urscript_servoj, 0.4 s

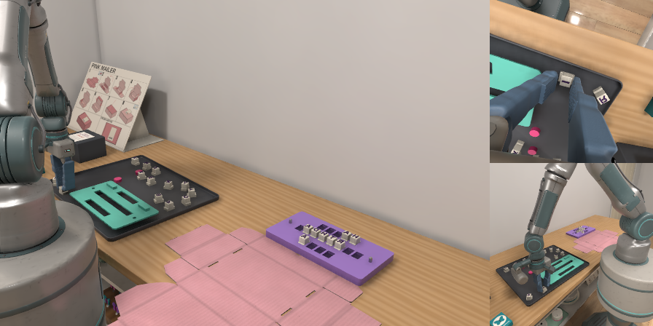R joints -66 38 119 1 24 55, 221 425 788, -1 -1 -100, -17 98 -1, 25. Torso joints 145. Base. Camera -66 -869 1371, 55 74 -38, 81 -59 2
servoj([-1.1451, 0.6662, 2.0685, 0.0150, 0.4152, 0.9567])
rq_move(185)
set_torso([0.145])
set_base([0.000, 0.000, 0.0000])

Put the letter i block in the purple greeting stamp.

servoj([-1.1478, 0.6665, 2.0696, -0.0037, 0.4118, 0.9765])
rq_move(249)
